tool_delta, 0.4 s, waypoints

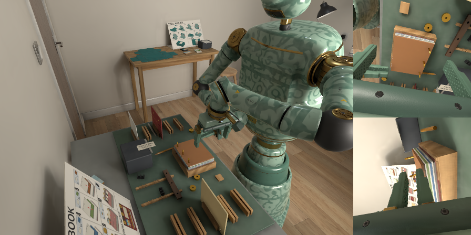R 101 614 801, -90 15 -41, 13 99 6, 14. L 114 493 617, -8 98 16, -91 0 -40, 110. Base. Camera 699, -1 54 84, 100 2 0

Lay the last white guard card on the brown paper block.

R553460532478501500517 L500500500500500500501 B500500500
